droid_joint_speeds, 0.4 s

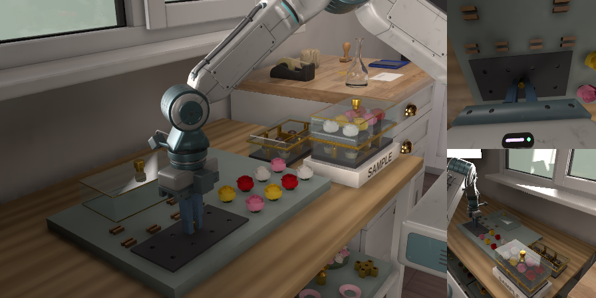R joints -28 48 24 85 -22 51 59, 487 403 49, 0 1 -100, -1 -100 -1, 13. Torso joints 425. Base. Camera -43 949 480, 59 -72 -35, -78 -62 -4

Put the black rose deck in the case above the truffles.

[0.15, -0.23, 0.13, 0.01, 0.05, 0.24, -0.09, 1.00, 0.000, 0.000, 0.000, 0.000]
